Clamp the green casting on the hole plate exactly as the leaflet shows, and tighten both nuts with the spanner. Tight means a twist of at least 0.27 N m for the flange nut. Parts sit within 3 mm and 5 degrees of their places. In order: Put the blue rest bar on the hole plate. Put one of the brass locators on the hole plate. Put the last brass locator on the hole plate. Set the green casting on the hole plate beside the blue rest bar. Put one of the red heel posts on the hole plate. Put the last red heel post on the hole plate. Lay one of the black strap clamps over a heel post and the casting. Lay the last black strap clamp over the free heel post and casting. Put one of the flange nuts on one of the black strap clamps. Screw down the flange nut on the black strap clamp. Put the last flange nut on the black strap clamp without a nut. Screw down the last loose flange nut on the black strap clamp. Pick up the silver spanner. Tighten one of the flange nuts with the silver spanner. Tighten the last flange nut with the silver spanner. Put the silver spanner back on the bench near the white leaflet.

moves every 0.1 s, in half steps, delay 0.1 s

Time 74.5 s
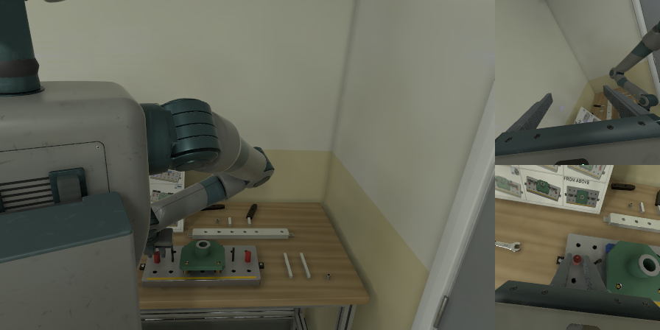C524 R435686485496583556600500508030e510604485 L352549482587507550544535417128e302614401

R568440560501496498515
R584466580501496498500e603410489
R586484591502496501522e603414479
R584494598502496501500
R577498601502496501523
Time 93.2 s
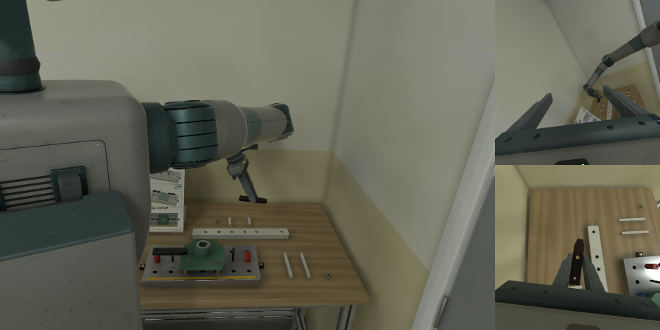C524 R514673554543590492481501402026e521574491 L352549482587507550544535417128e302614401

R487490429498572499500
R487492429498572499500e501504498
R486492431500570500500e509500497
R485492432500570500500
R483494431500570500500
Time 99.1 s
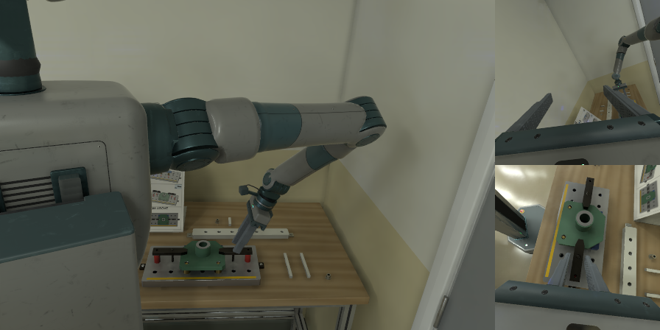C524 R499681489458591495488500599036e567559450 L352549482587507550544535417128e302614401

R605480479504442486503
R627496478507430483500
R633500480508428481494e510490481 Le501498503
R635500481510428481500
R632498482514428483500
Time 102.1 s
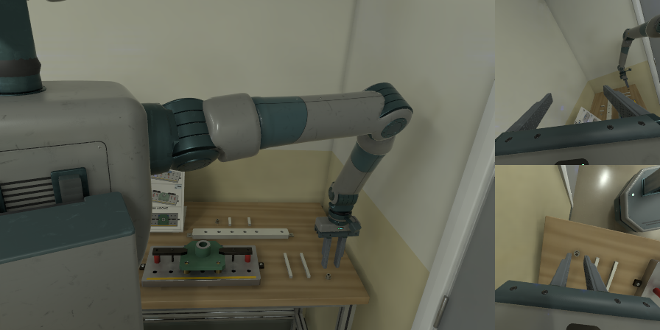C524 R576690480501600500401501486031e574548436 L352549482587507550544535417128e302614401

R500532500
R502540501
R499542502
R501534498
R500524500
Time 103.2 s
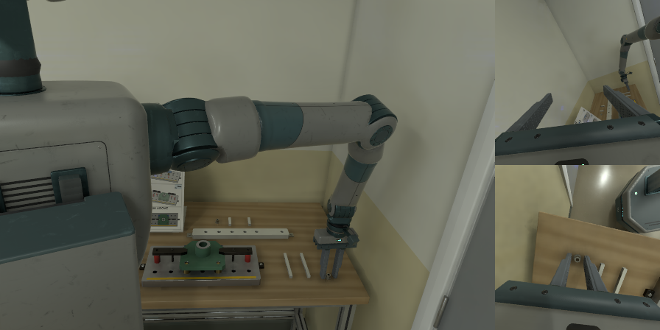C524 R576701480500600500401500485031e570557444 L352549482587507550544535417128e302614401

R499498497500500500497
R499498497500500500497
hold
R499496497500500500497
hold
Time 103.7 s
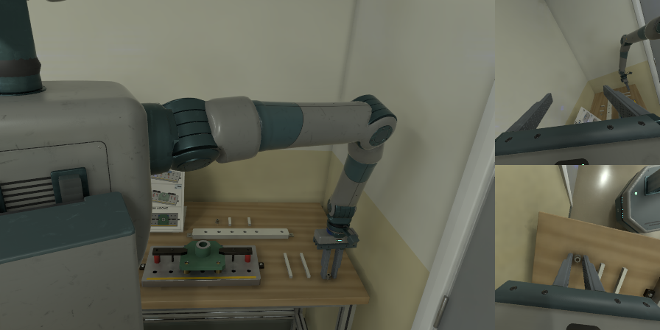C524 R576701480500600499401500485025e570557444 L352549482587507550544535417128e302614401

R498496499501500498497
hold
R498498499502500501497
R499498497
R499498497500500500497
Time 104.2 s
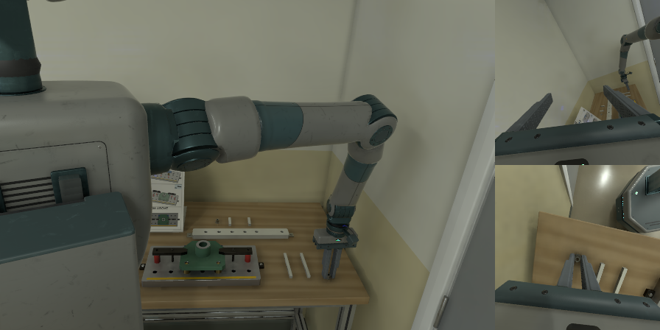C524 R576701481500600500401500485016e570557444 L352549482587507550544535417128e302614401

hold
R499498497500500500497
hold
R499498497500500500497
hold
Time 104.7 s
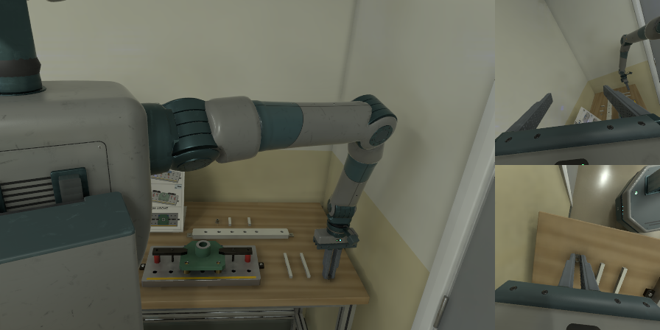C524 R576701481500600500401500485013e570557444 L352549482587507550544535417128e302614401

hold
hold
R498486496500496500500
R498474496500488500497
R497460498500474500500
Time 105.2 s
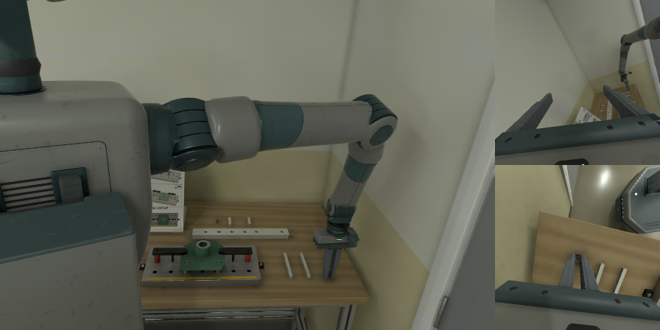C524 R576699480500600499402500482013e571556443 L352549482587507550544535417128e302614401

R497454498502458501500e515476469
R491448499502446501500e517474463
R487444498500436500500e516474461
R478442500500432500500
R472446498500430500500
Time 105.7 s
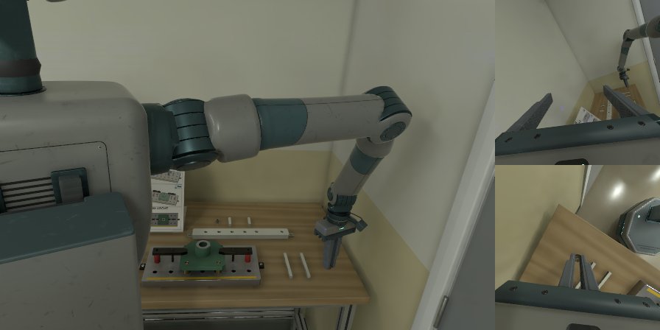C524 R575689481500600500415500448013e574550436 L352549482587507550544535417128e302614401

R466448501500432500500
R461452501500432500500
R456458502500432500500
R451464501500430500500
R446470502502430501500
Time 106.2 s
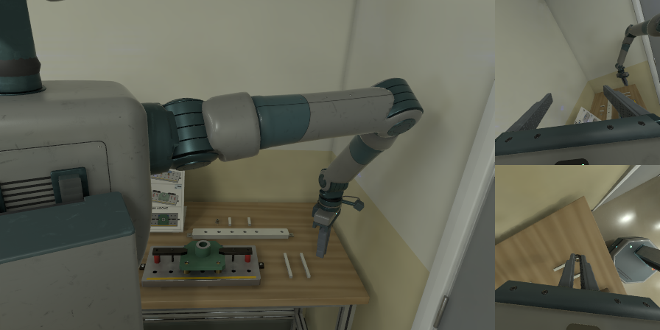C524 R567679482500600500454500411013e576545430 L352549482587507550544535417128e302614401

R444474501502430501500
R444478501500432500500
R441482502499432502500e499508504
R440486504499432502500
R438490502500432500500
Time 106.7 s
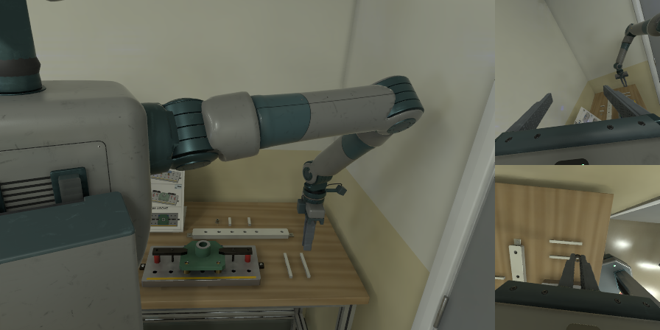C524 R554674483500600500507500400013e576543430 L352549482587507550544535417128e302614401

R440492504500432500500
R437494504502430501500
R438496502502430501500
R438498502500432500500
R438498502500432500500
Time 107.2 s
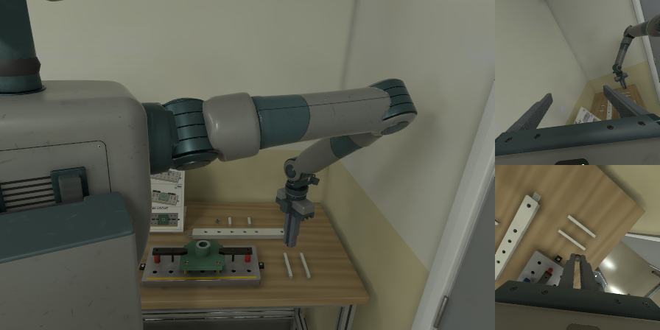C524 R540673484500600500558500419013e575545433 L352549482587507550544535417128e302614401

R438498502500432500500
R438498502500432500500
R438498502500430500500
R440496504501430503500
R440496501501430503500
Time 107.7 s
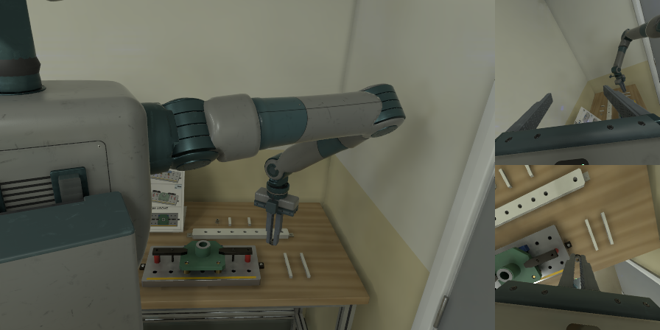C524 R527673486500600500592500461013e572549440 L352549482587507550544535417128e302614401

R438498502502432501500
R438498502500432500500
R438498502500432500500
R440498504500432500500
R440498504502432501500
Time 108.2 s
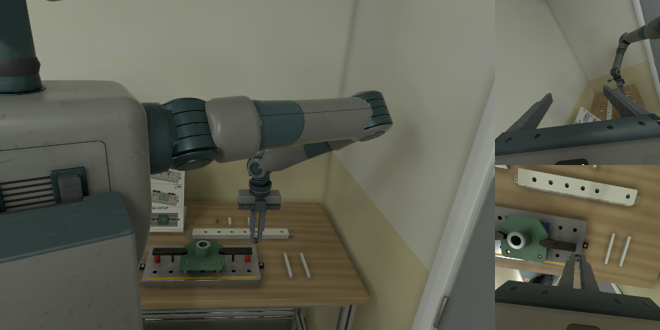C524 R513673487500600500599500515013e569554446 L352549482587507550544535417128e302614401

R440500501500432500500
R440504501500430500500
R443508503500432500500
R454518501502440501500
R467528500502452501500
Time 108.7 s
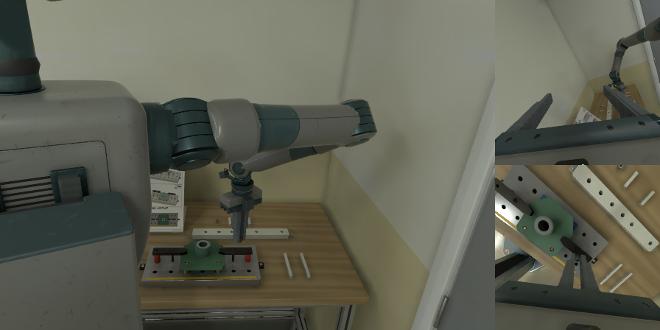C524 R500674488500600500577500564013e564561454 L352549482587507550544535417128e302614401

R485530497500470500500
R492524497
R499512497
hold
hold
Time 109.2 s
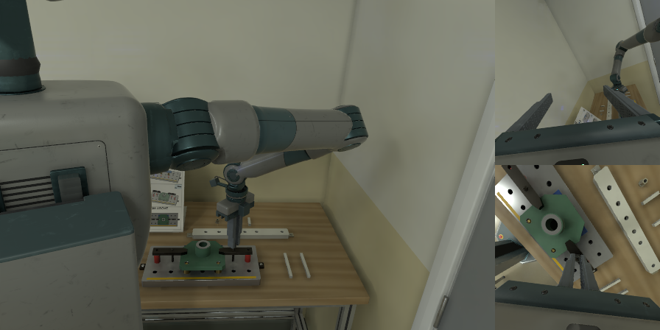C524 R497680489500600500565501576013e561566458 L352549482587507550544535417128e302614401

R499498497
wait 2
R499502497
R498506499503500499500
R498510499
R499510497
hold
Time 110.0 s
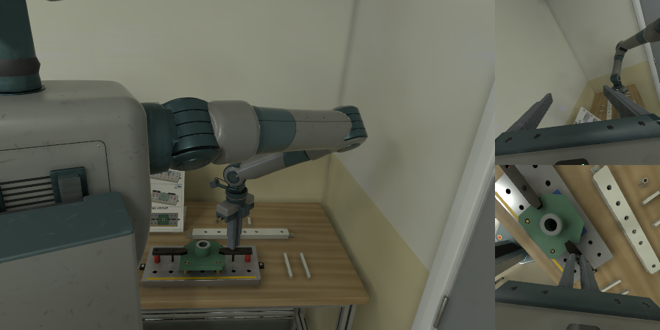C524 R497681489500600501565500576013e561567458 L352549482587507550544535417128e302614401

R499502497
hold
hold
R499502497500546500500e494500508
R499502497500592500500
R498502499500624500500
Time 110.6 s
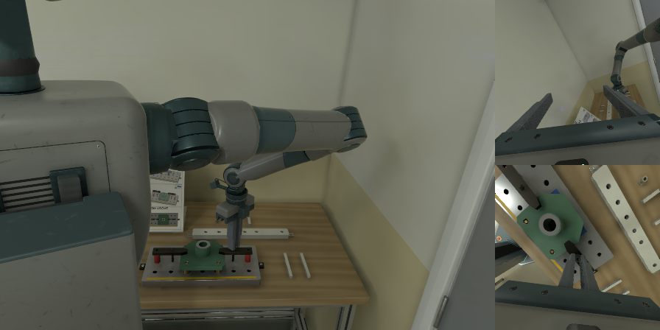C524 R497682489500600501575500566013e561566459 L352549482587507550544535417128e302614401

R498502499500632500500
R498502499500634500500
R498502499502634501500
R498502499502634501500
R498502499500634500500
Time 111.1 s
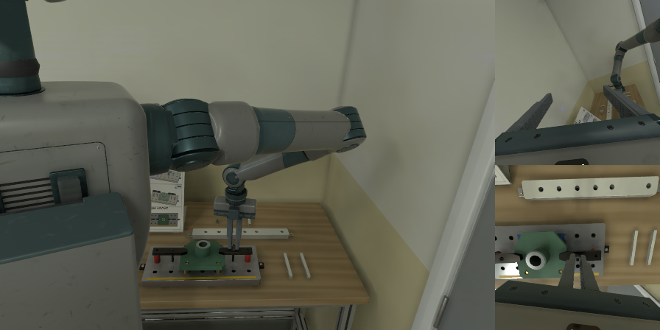C524 R497682489500600501598500480013e561567459 L352549482587507550544535417128e302614402

R498502499500634500500
R498502499500634500500
R500502500502634501500
R500502500502632501500
R500502500500634500500e497500505
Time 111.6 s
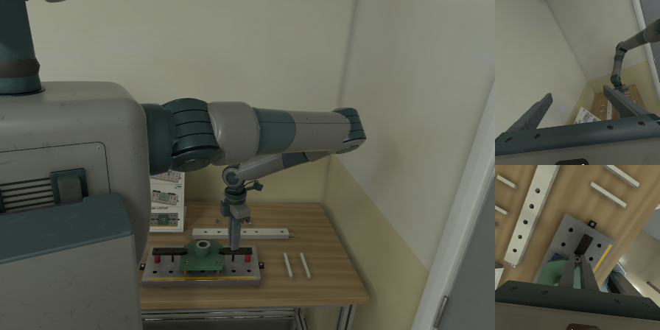C524 R497682489501600500532500405013e561568459 L352549482587507550544535417128e302614402

R500502500500636500500
R500502500500638500500
R501502498500638500500
R501502498500636500500
R501502498500634500500
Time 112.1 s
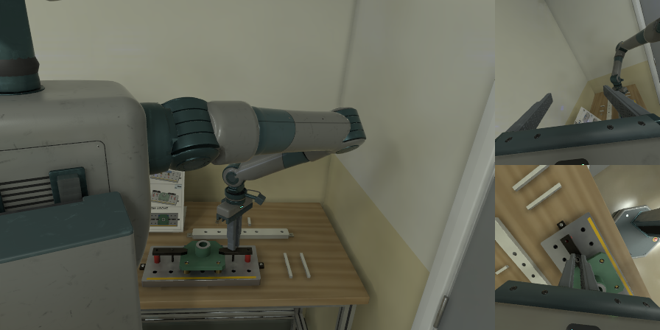C524 R497682489500600500434500425013e561568459 L352549482587507550544535417128e302614401

R501502498500634500500
R501502498500634500500
R501502498502634501500
R501502498502634501500
R502502497500632500500
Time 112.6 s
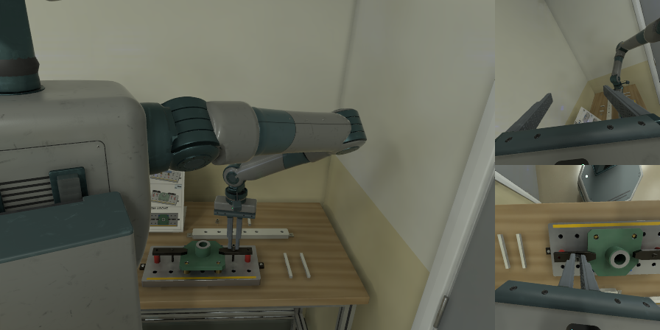C524 R497682489500600500402500519013e561568458 L352549482587507550544535417128e302614401

R501502496500620500500
R501502496500606500500
R499502497500582500500
R499502497500560500500e496500507
R499502497500534500500
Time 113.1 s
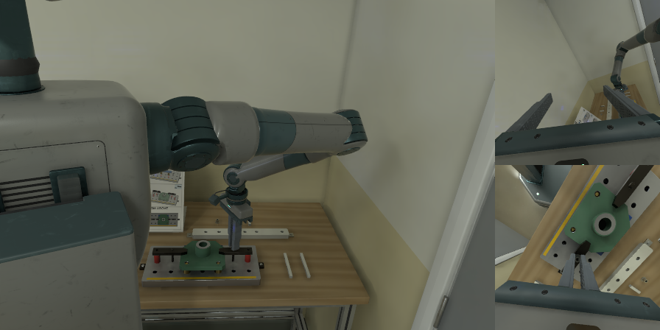C524 R497682489500600500453500588013e561568457 L352549482587507550544535417128e302614401

R499502497500516500511
R499502497500504500500
hold
hold
R501498496500492500500
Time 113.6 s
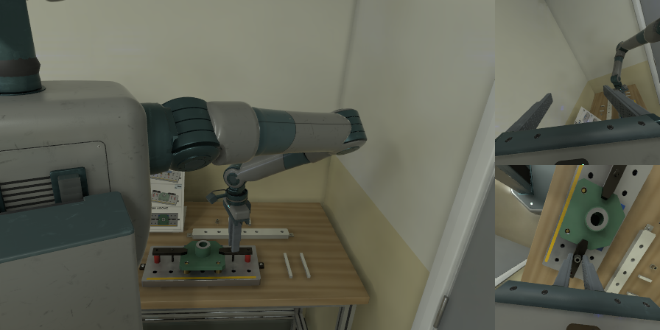C524 R497683489500600500466500594024e561568458 L352549482587507550544535417128e302614401

R499498497500454500500
R499498497500410500500
R498496499500380500500
R499496497500370500500
R499496497501368498500
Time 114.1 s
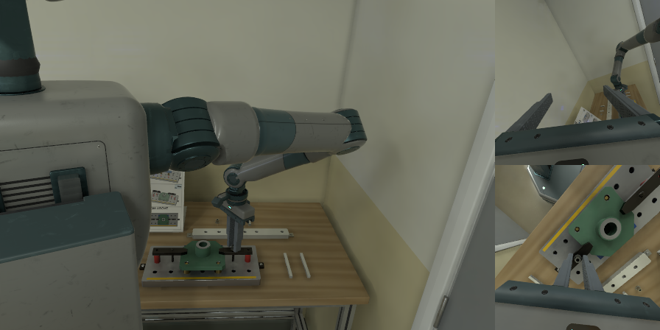C524 R497683489500600500422500562024e561568458 L352549482587507550544535417128e302614401

R499498497501368498500
R498498499500368500500
R498498499500368500500
R498498499500368500500
R499498497500368500500
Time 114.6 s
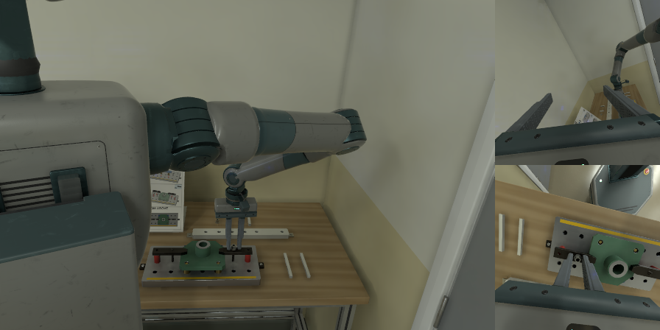C524 R497683489500600500403500474024e561568458 L352549482587507550544535417128e302614401

R499496497500368500500
R499496497500368500500
R498496496503368499500e496496507
R499498494503368499500
R499496497500368500500
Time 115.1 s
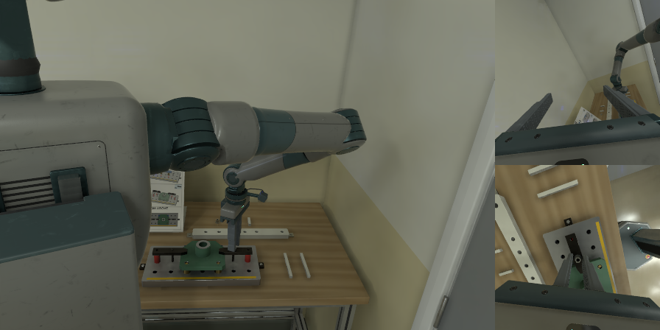C524 R497682489500600500473500404024e561568458 L352549482587507550544535417128e302614401

R501498498500368500500
R501498498500368500500
R499498497500368500500
R499496497500368500500
R498496496500368500500
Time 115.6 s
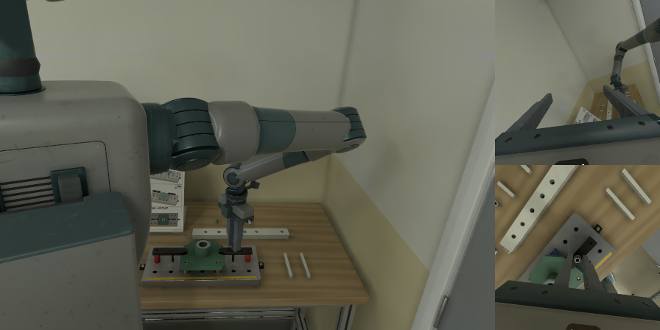C524 R497682489500600500570500428024e561567459 L352549482587507550544535417128e302614401

R499498497502368501500
R499498497502368501500
R499498497500368500500
R499496497501368498500
R499496497500372500497
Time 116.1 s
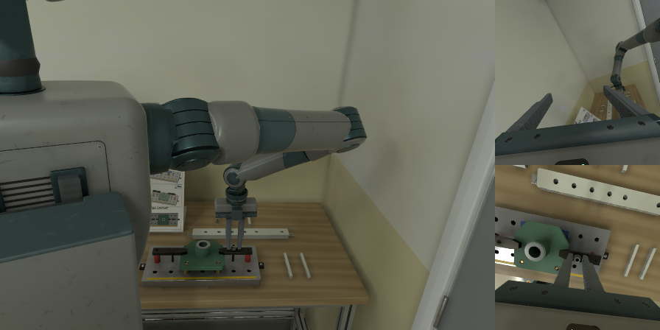C524 R497682489500600500597500523024e561567459 L352549482587507550544535417128e302614401

R499498497500406500497
R499498497500450500497
R499498497500484500497
hold
R499498497500500500497
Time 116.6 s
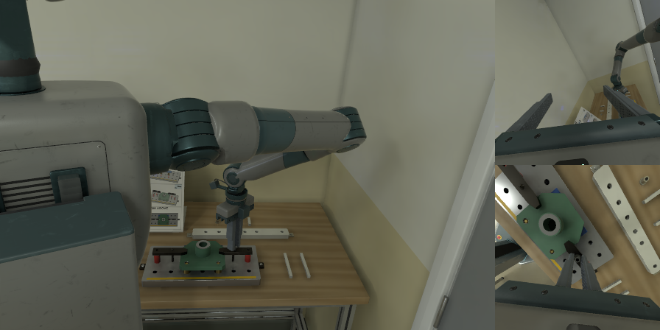C524 R497682489500600500565500576018e561567459 L352549482587507550544535417128e302614401

hold
R499498497500500500497
hold
R499498497500500500497
hold
hold
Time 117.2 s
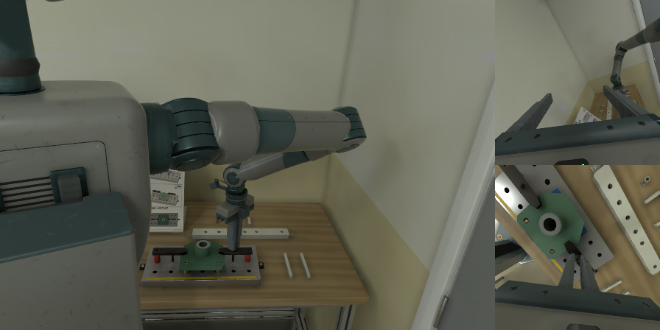C524 R497682489500600500565500576013e561567459 L352549482587507550544535417128e302614401

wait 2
R499498497502546501497e497496505
R499498497500592500500
R499498497500624500500
R499498497500632500500
R499498497501632498500
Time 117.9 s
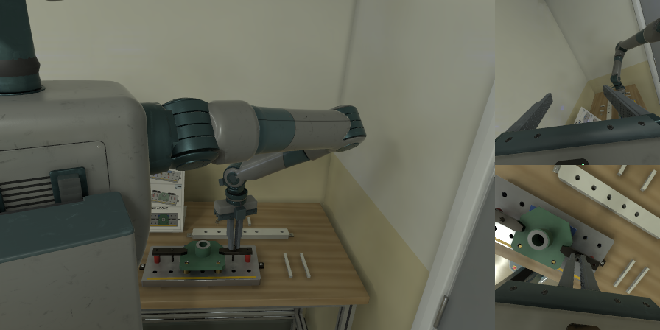C524 R497682489500600500595500531013e561566459 L352549482587507550544535417128e302614401

R501498498500632500500
R501498498500632500500
R501498498500632500500
R501498498500632500500
R501498498500632500500
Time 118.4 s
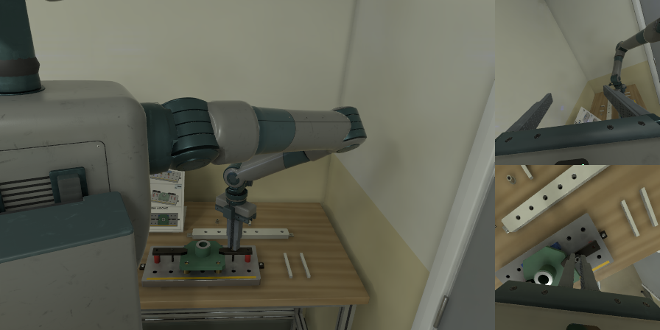C524 R497682489500600500575501434013e561567458 L352549482587507550544535417128e302614401

R501498498500632500500
R501498498500632500500
R501498498498632499500
R501498498498632499500
R501498498498634499500e496500507
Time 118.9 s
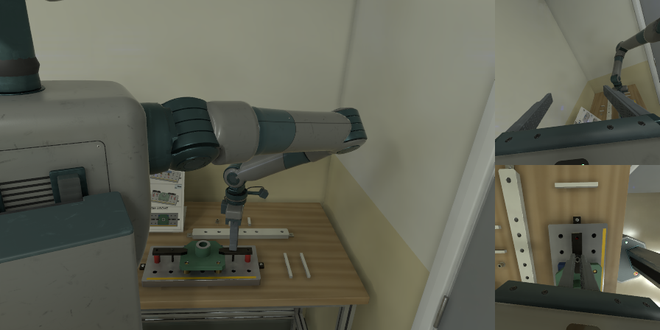C524 R497682489499600500481500402013e561568458 L352549482587507550544535417128e302614401

R501498498500634500500
R501498498500632500500
R499498497500632500500
R499498497500632500500
R499498497500632500500
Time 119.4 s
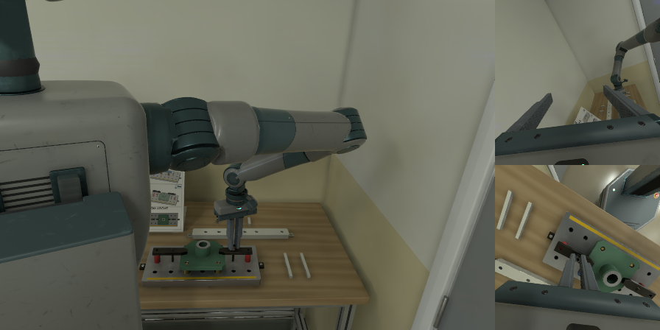C524 R497682489500600501403500477013e561568458 L352549482587507550544535417128e302614401

R499498497500632500500
R499498497500632500500
R499498497500630500500
R499498497500622500500
R499498497500608500500
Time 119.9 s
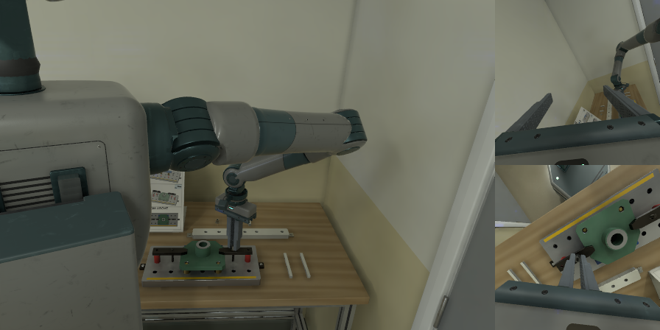C524 R497682489500600501423500564013e561568458 L352549482587507550544535417128e302614401

R499498497500584500500
R499498497500560500500
R499498497500534500500
R499498497500514500511
hold
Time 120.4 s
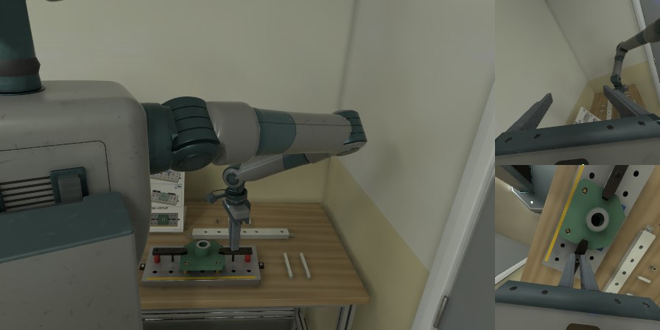C524 R497682489500600501466500594013e561569458 L352549482587507550544535417128e302614401

hold
hold
R499496497500496500500
R499496497500458500500
R499498497500414500500
R499498497500382500500e494496508
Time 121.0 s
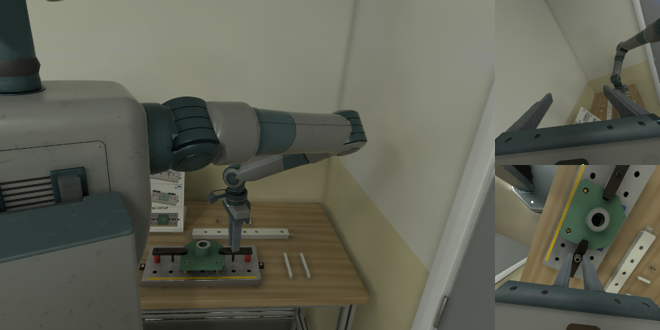C524 R497682489500600500453500588024e561569458 L352549482587507550544535417128e302614401

R499498497500370500500
R498496499500368500500
R499498497500368500500
R499498497500368500500
R501498496500368500500
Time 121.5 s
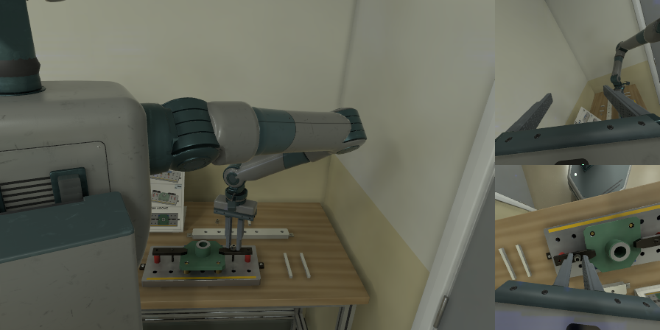C524 R497682489500600500402500517024e561568458 L352549482587507550544535417128e302614401

R501498496501368498500
R499498497501368498500
R499498497501368498500
R498498499500368500500
R499498497500368500500
